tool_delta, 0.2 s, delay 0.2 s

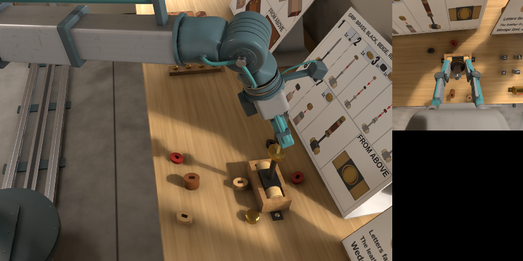R 177 516 511, 42 91 6, 16 -1 -99, 32. Camera 703, 1 71 70, 100 -2 0

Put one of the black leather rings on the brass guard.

R485500533500500500494
